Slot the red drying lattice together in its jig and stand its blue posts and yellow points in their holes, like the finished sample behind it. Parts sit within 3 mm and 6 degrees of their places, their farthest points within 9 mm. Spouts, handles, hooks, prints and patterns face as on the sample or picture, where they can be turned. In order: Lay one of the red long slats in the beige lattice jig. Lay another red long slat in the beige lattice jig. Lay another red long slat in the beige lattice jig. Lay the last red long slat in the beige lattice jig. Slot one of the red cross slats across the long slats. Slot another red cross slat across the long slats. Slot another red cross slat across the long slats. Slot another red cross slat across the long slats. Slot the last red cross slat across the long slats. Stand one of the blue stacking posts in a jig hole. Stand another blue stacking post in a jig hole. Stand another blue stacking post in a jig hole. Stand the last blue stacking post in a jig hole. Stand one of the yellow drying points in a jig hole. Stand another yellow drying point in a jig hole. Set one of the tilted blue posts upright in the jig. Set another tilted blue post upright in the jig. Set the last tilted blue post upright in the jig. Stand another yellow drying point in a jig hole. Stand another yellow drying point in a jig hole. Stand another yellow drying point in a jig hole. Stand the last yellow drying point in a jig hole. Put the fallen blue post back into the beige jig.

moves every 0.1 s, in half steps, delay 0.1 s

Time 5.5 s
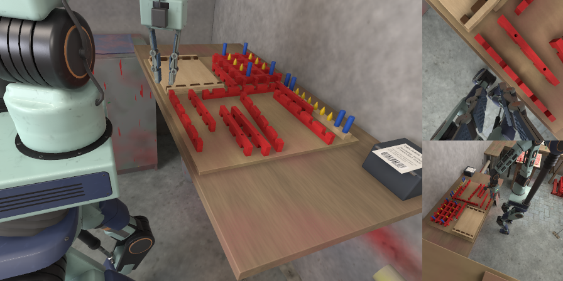C536 R478569414500600499600500493024e449442354

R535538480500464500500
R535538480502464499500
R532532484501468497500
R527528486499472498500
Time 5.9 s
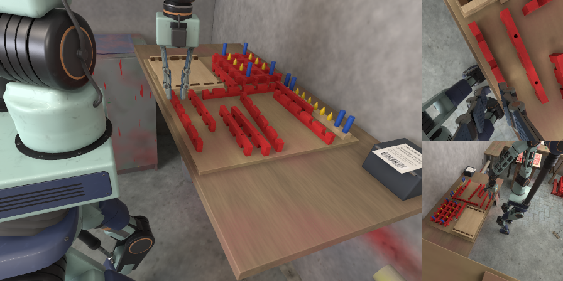C536 R486577410499600500598501520024e452443360

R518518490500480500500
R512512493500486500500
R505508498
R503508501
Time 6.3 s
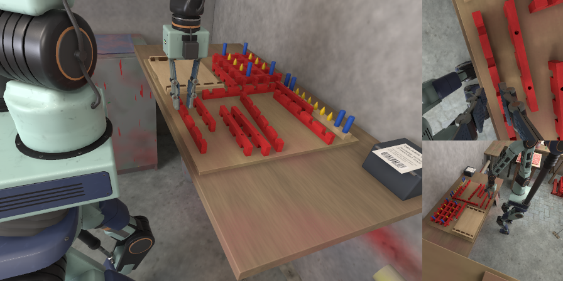C536 R490582407500600500593500536024e454444365

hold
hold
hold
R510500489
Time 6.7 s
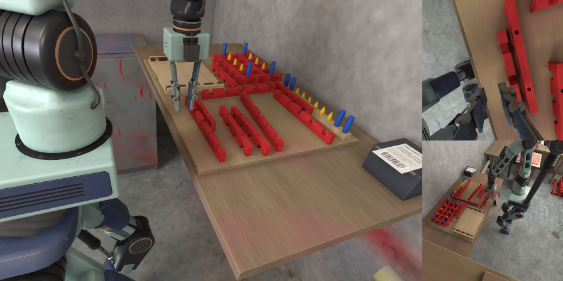C536 R491583408500600500593500537024e454445366

R523498477
R539498463
R549498452
R550498450
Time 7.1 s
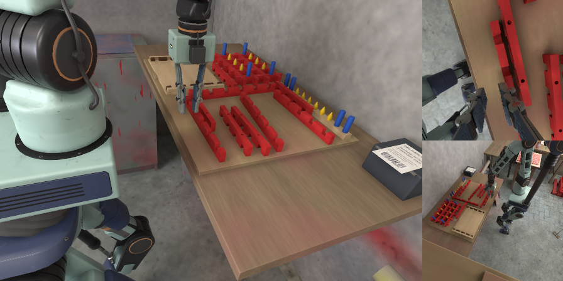C536 R495582403500600500593500536024e456445364

R547498453
R536498467
R523500479
R511502491
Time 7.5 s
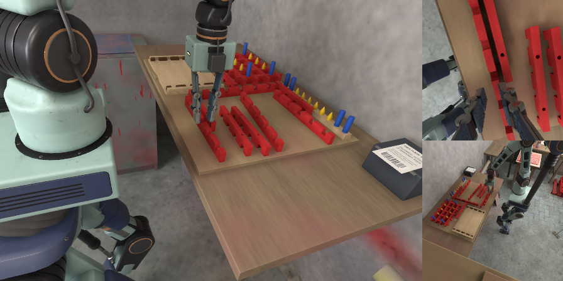C536 R505582394500600500593500536024e458445363

R503504497
R500504500
hold
hold
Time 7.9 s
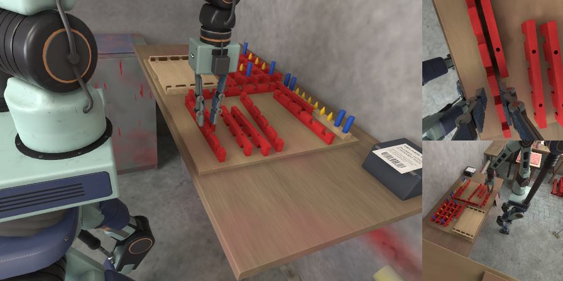C536 R507583392500600500593500536024e459445363

hold
R504506500
R508512499
R508522499
R502530499
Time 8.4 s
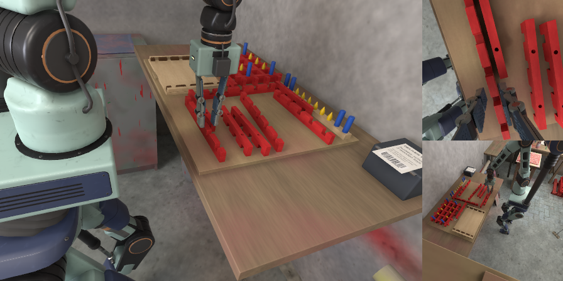C536 R507584392500600500593500536024e460445365

R499528498
R500518500
R500508500
hold
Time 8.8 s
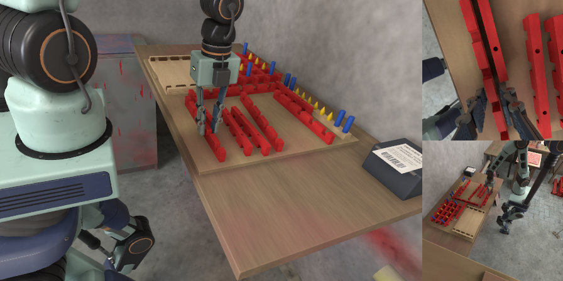C536 R508589392500600500593500536024e464447369

R500500500
R500500500500500500476
hold
hold
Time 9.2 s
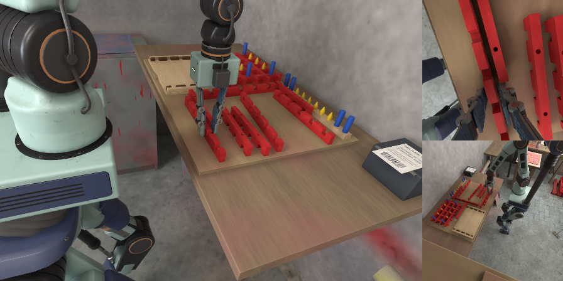C536 R508590392500600500593500536019e464447369

hold
R500498500
R500488500
R501474502
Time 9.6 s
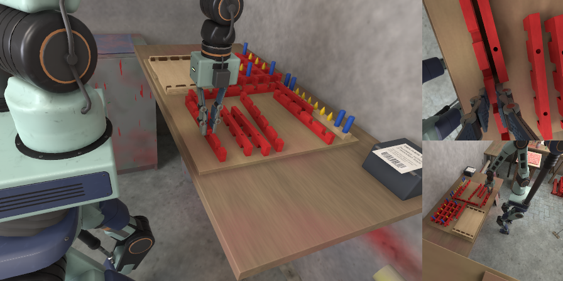C536 R508589392500600500593500536013e464447369

R500454504
R499440513
R499448542
R498466575
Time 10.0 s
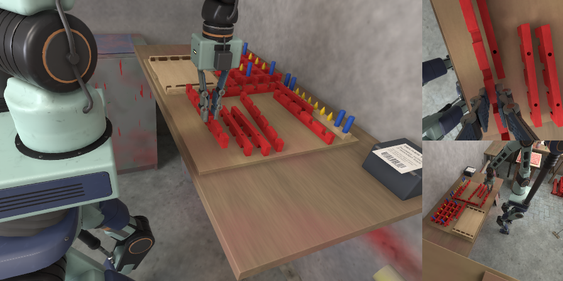C536 R508579394500600500593500536013e459445362

R496486596
R496498600
R495506598
R497508597e506522563
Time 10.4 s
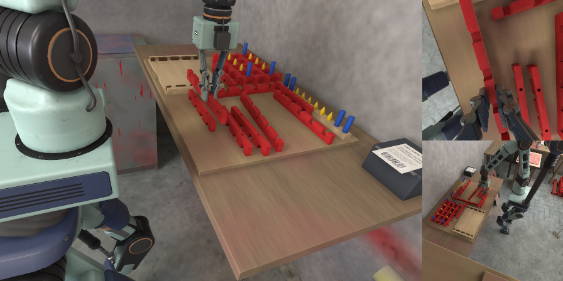C536 R507576415500600499593501536013e459446370

R497508597
R497506597502498499500
R499506597
R498508599
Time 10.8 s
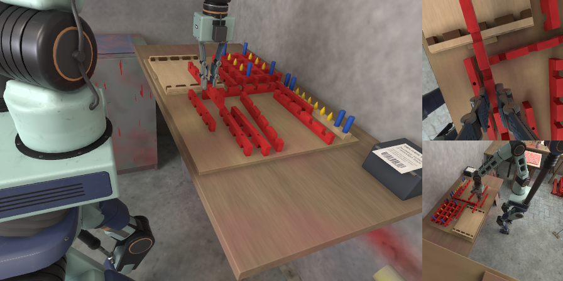C536 R506578436500600499593501537013e461452384

R497508597502500499500
R497506597
R496506596
R497508597e501546558
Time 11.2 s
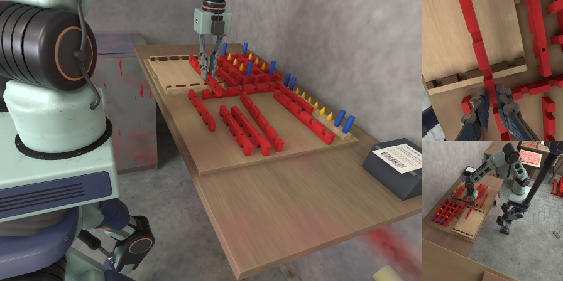C536 R505579457500600499593501537013e463460397

R499508597
R498506595
R496506585
R498506571
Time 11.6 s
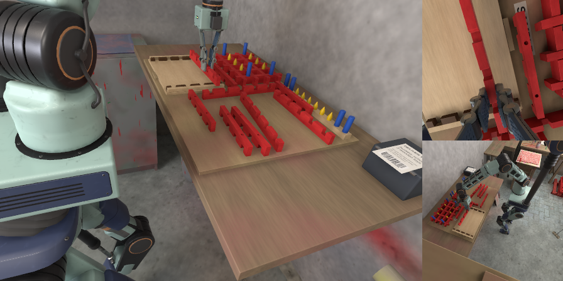C536 R504581478500600499593501537013e464472410

R498504551
R499502533
R500504515
R501504506
